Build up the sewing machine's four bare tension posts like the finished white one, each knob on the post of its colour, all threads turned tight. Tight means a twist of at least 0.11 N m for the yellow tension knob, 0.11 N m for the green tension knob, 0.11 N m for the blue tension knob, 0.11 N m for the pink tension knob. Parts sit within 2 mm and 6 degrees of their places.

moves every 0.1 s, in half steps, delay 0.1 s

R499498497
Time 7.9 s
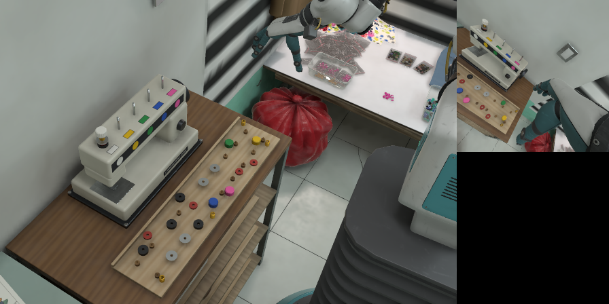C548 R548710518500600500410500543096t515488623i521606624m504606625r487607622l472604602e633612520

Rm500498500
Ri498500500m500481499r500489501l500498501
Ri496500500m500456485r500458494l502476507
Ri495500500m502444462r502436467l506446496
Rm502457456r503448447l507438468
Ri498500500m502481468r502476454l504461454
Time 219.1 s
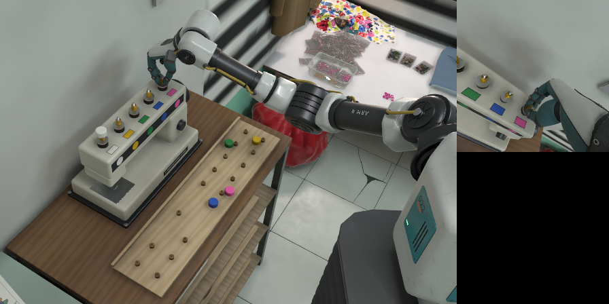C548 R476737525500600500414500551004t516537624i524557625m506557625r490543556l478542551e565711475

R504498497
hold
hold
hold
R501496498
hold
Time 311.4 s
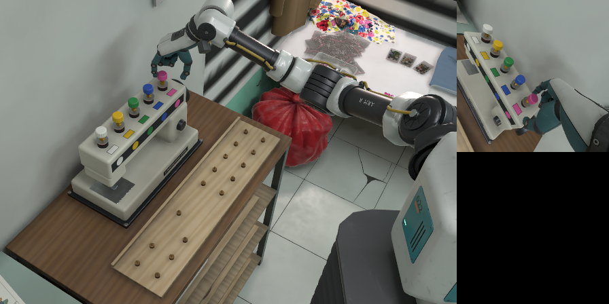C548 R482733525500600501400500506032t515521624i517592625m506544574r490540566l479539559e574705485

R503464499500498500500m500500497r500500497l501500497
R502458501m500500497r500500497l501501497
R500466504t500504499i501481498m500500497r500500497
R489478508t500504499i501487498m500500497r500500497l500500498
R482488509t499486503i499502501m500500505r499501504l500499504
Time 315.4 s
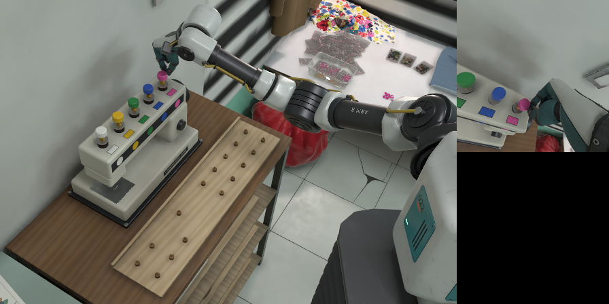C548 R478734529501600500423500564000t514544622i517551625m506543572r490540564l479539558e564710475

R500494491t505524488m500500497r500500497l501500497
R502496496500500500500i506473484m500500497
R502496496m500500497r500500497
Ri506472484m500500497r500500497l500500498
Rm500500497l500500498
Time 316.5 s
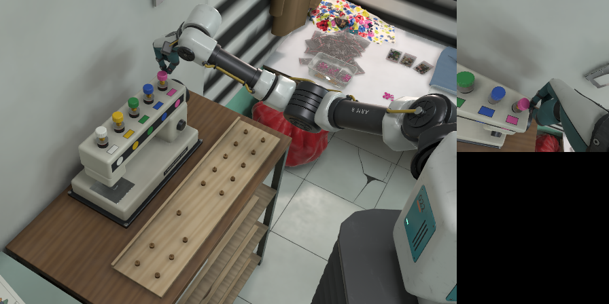C548 R479733529501600501424500565000t512544621i518552624m506543566r490540559l479540554e564710475

Rt501482502i498519502m500500502
Ri499507501m500500502
Rm500501503r500500502
Ri500499499
hold
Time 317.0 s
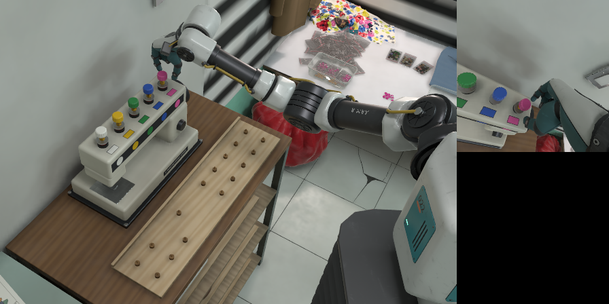C548 R478733528501600500423500564023t515521623i515574627m506543573r491540565l478539560e564710475

R500496496500498500500t500501501
R489494483499486502500i499499500
R478494473499472502500
R481494476501462503500
R493496487501460503500i500499500
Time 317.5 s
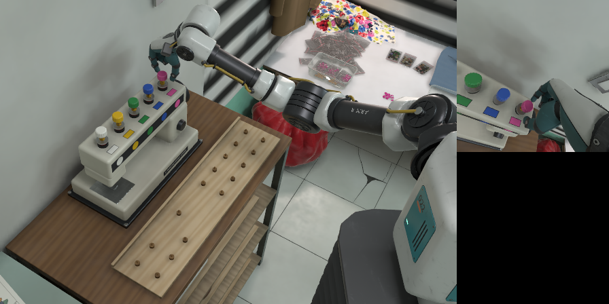C548 R476733526500600500418500558022t515521624i515573626m506544574r491540565l478539560e563709475

R502496496500460500500
R503496499500460500500
R503494499500460500500
R504496497499460502500t500501500i500498500
R502494496499460502500t501506499i501494499m500500499l501500499
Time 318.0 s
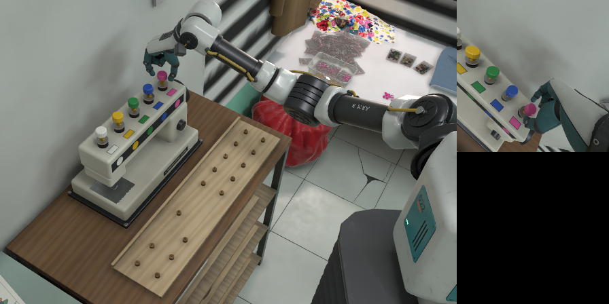C548 R475734525500600500404500528022t515521624i515572626m506544574r491540565l478539560e564706478

R504496497500464500500t500501500i500499500m500499500l501500500
R502494496500476500500t500501500
Rm500500501
hold
hold
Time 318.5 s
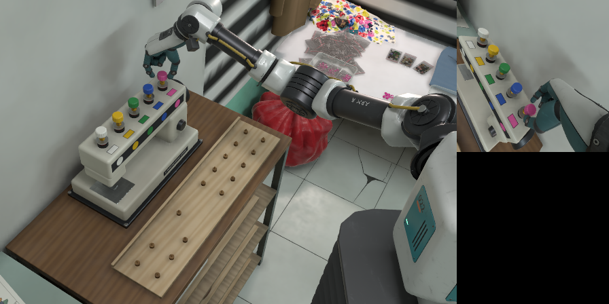C548 R475733525500600500400500504018t515524624i515570626m507543574r491540565l479539559e562702479

R508496497
R513494498
R519494499i500499500
R522492500
R524494510
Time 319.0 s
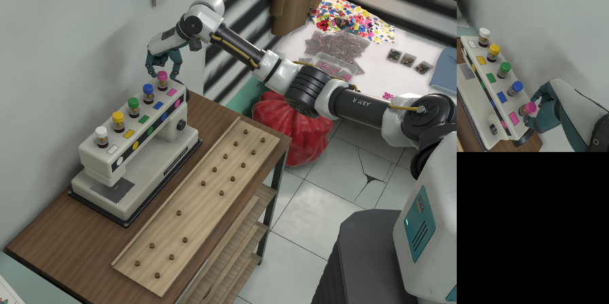C548 R477733525500600500400500504019t515524624i515571626m507544575r491540565l479539559e564702480

R525494517
R534496518i500495499
R540496505i500492499
R539496486i501490498
R527496469i502487498
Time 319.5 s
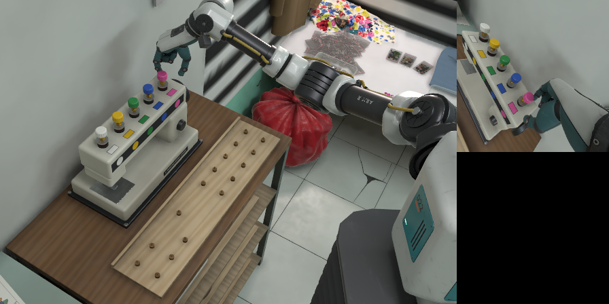C548 R482733529499600500400499505023t515523624i513579626m507544575r491540565l479539560e571703485

R508496455i503487498
R488498453i502494499
R473500470
R466500491i500501501
R468498513i499505502
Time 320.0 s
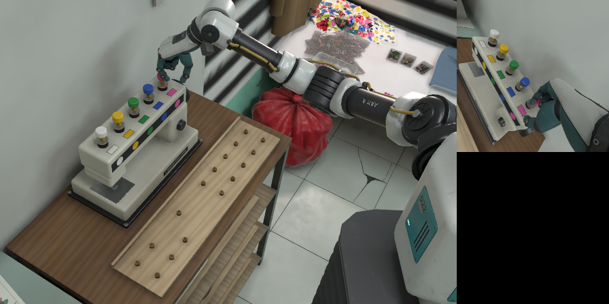C548 R482733521500600500400500504014t515524624i517562623m507544575r491540565l479539560e575706485

R481498528i498509502
R500498547i497512502
R520500560i497511502
R534500547i498501500
R536494517i499498500
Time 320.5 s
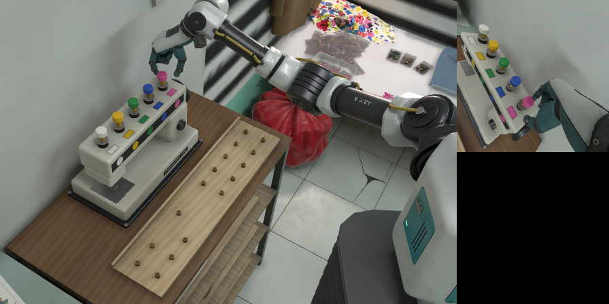C548 R480734529500600499400500504021t515524624i514575626m507544575r491540565l479539560e566701482

R528492476i500497499
R516494448i501496500
R503496434
R488498428i501498500
R476502447
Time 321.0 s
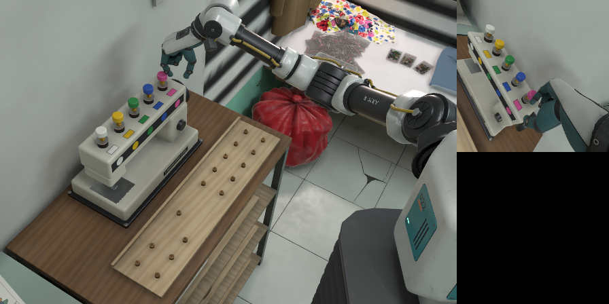C548 R485732524499600500400499505015t515523624i515564625m507544575r491540565l479539560e576704487

R471502482i500505500
R475498521
R487496547i500501500
R503496558
R517494558i499499500
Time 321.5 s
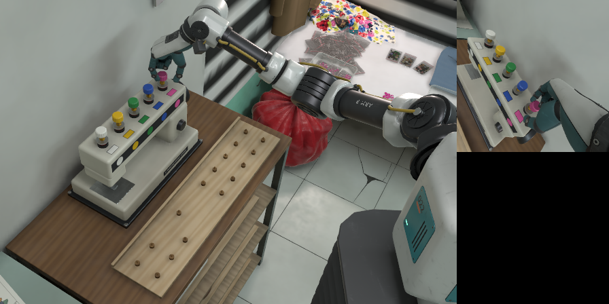C548 R478733523500600498400500504019t515524624i517571625m507544575r491540565l479539560e569705482

R530496547
R534496518i499492499
R527494478
R518494448i500499500
R503494434
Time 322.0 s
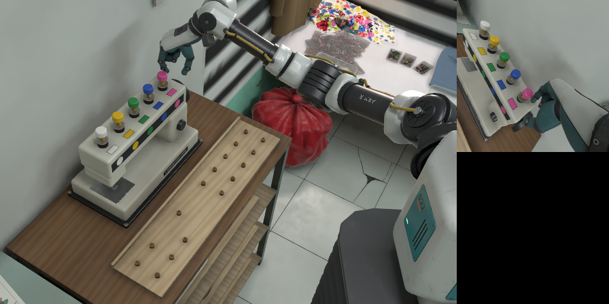C548 R484733529500600500400500505018t515523624i514570625m507544575r491540565l479539560e572702485

R488498428i501501500
R474502446i500506501
R471502482i500506501
R475498521i500502500
R484498544
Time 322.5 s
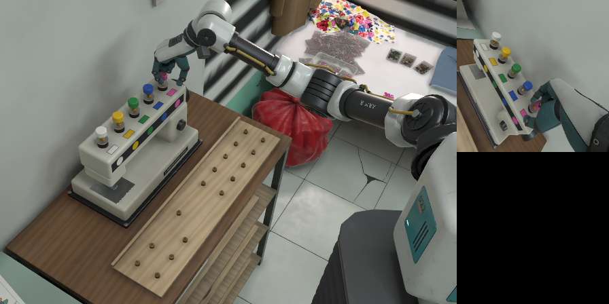C548 R480733519500600500400500505019t515524624i515571625m507544575r491540565l479539560e574707484

R485496537i500499500
R483496520t500501500i499500500
R486496506t500506499i499493499m500500499l500500499
R490496497t501512497i501488497m500500497r500501498l500500498
R496496495t501517496i502484496r500500497l500500497
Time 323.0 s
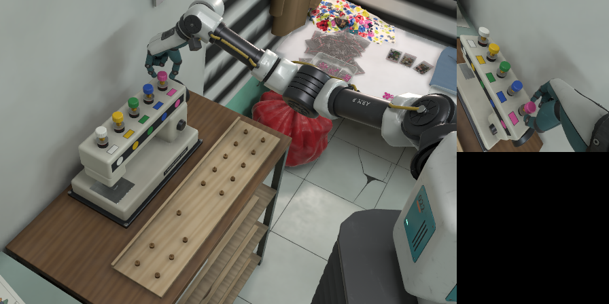C548 R476734525500600499400500504015t515527624i515569625m507544574r491540565l479539559e563702480

Rt500496501i500502501m500500501r499500501l500500501
Rt500495501i499504501
Rt500499501i499503501
Rt501509498i501493498m500500499r500501499l500501499
Rt501516496i502485496m500500497r500500497l501500497
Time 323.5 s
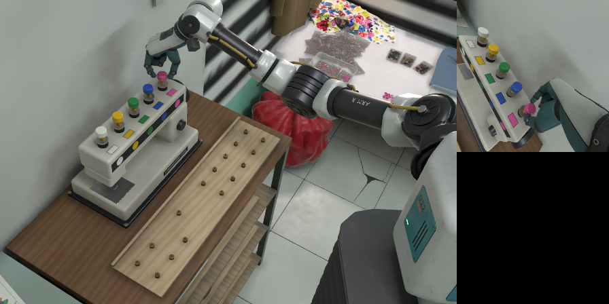C548 R475734525500600500400500504015t515526624i515569625m507544574r490540566l479539560e562702479

Rt501518495i502484496l501500497
Rm500500497r500500497l501500497
Rm500500497r500500497
Rt502517495m500500497l500500498
Rm500500497r500500497l500500498
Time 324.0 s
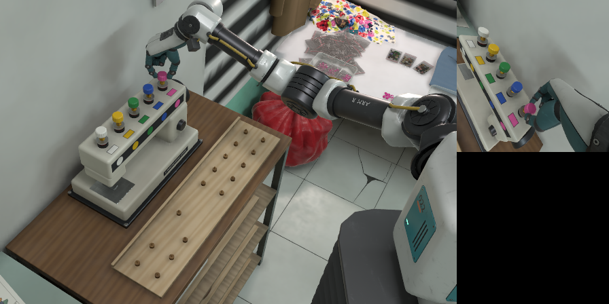C548 R475734525500600500400500504010t515528624i516563625m507544569r490540561l479539555e562702479

Rm500500497l500501498
hold
Rm500500497r500501498l500501498
hold
R502496496500504500500t504525491i503480492m500501498l500501498
R502496496500512500500t504530488i504474489m500501498r500501499
R502496496500524500500t504532487i504473488l500501499
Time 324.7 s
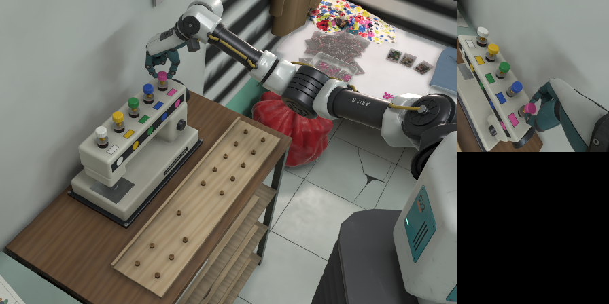C548 R475734525500600499400500506010t515529624i516563624m507544564r490541557l478541552e562702479

R503494499502536501500r500501499
R503494499502544501500t505532487r500501499
R503494499500546500500
R503494499500548500500
R503494499501548498500t509531487r499501499
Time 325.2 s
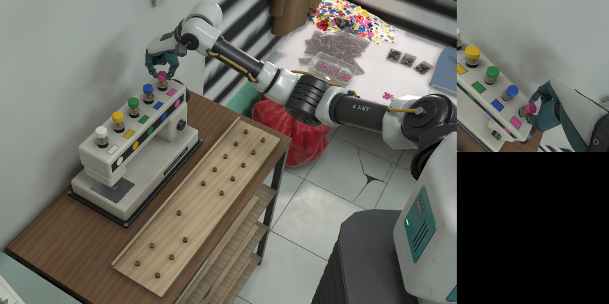C548 R475734525499600499406500535009t511530624i519562624m507545563r490542556l478542551e564707478

R504494500501548498500
R504494502501548498500t513531487
R505494503502548501500
R506494501500548500500
R504494497500540500500t513532487
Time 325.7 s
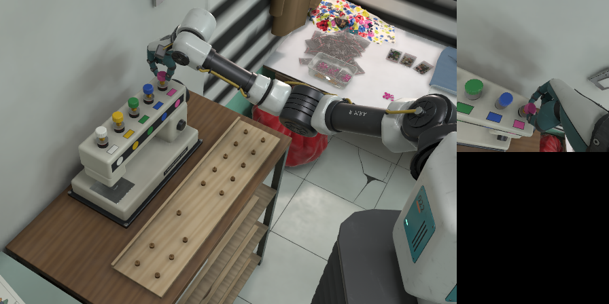C548 R475734526499600500427500568008t510530623i519562624m507545563r489543556l478542551e561710473

R502494496501530498500
R502494496501522498500t514531487i501474488
R502494496500518500500
R502494496500516500500t516531487
R504496497500496500500
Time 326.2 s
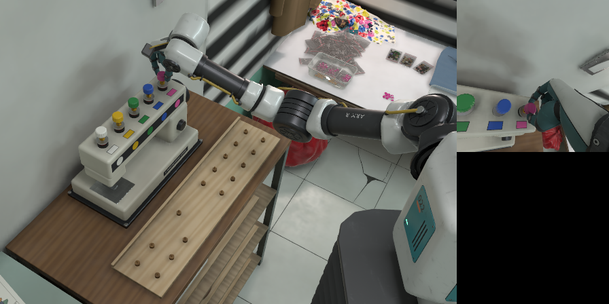C548 R475734525499600500443500582008t510531623i520562624m507545563r489543556l478542551e557711468

hold
Rt517531487
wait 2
Rt511520494i500482493
Rt502503499i500497499
Rt500498500i500502500
R502496496t500497500i500504500
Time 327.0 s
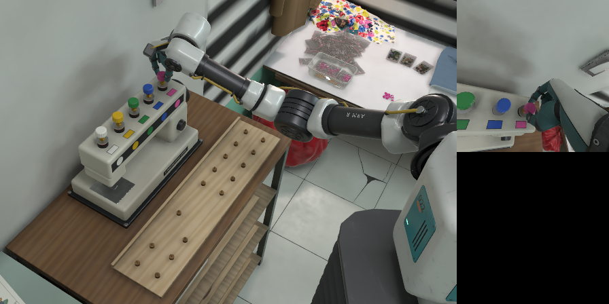C548 R475734526500600500440500580009t511530624i520563625m507545563r489543556l478542551e558711469

Rt501496500
hold
R504490497t501497500i500500501m500500501r500500501
R505476496t502497500i498501500m500499505r500499502l500499501
R511460492501500498500i497502501m500500506r500498506l501498505
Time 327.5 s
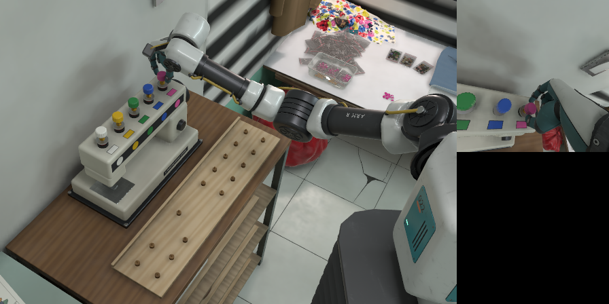C548 R475734525500600500441500581015t512525624i520566625m507545563r489543556l478542551e558711469

R526448480501498498500t502499501i497502500m500500506r500500504l501499504
R544448464500496500500t501490500i497512500m499500506r500499503
R559454447500494500500t501486501i498516500r500500502l501498503
R566464433500492500500m500499504r500500502l501498503
R568470422500492500500t501493500r500500502
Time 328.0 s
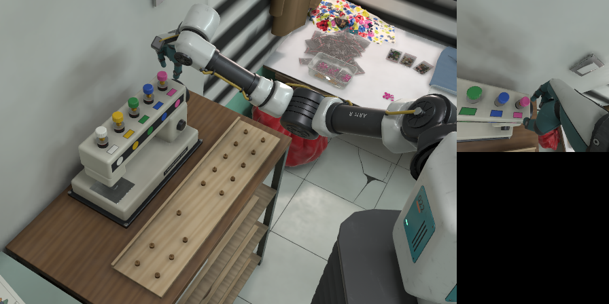C548 R482724520500600500439500579030t514516624i515577625m506544572r490541561l479540555e564713473

R563478418500492500500m500500501r500500502l500500502
R555482416498492499500r500500502
R546486420499492497500r500500502
R536488431l500501501
R526492446r500499501
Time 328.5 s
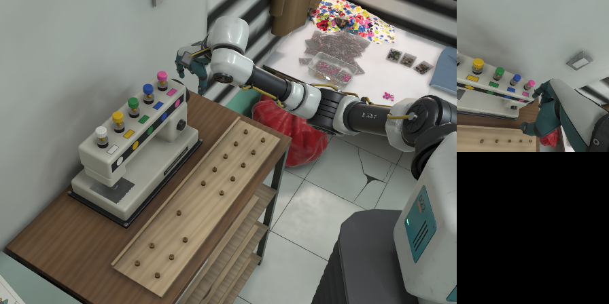C548 R496719502500600501434499575040t515509624i515584625m506544574r490541565l479538559e579717479

R516494461498498499500r500499501
R509494473
hold
R503496495
hold
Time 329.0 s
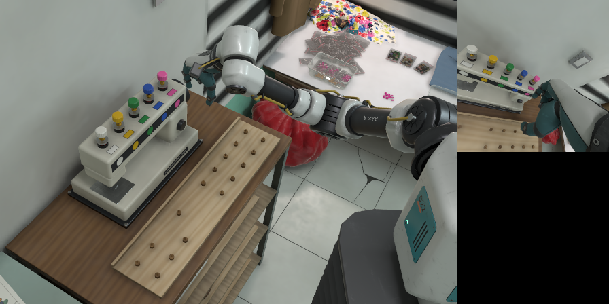C548 R500718493500600500433500574040t515509624i515584625m506544574r490540566l478539560e580719478

hold
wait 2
R499496497
R497498496
hold
hold
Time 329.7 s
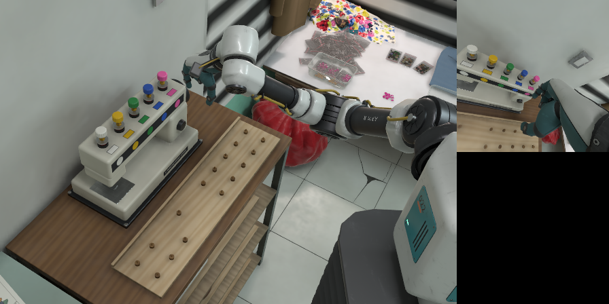C548 R500719493500600500433500574040t515509624i515584625m506544574r490540566l478539560e580719478

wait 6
R501496498
hold
hold
hold
hold
hold
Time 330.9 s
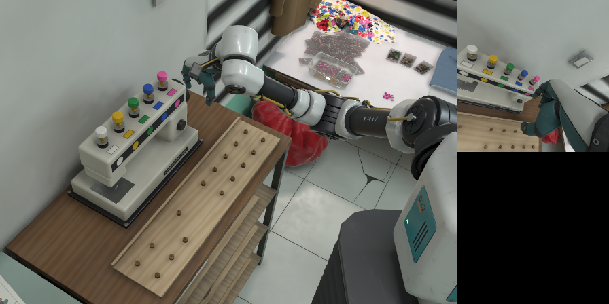C548 R500719493500600500433500574040t515509624i515584625m506544574r490540566l478539560e580719478

hold
hold
hold
hold
hold
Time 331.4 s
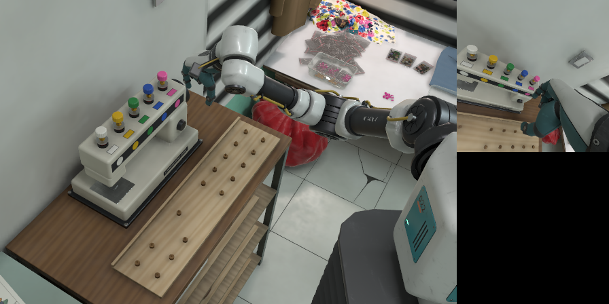C548 R500719493500600500433500574040t515509624i515584625m506544574r490540566l478539560e580719478

done
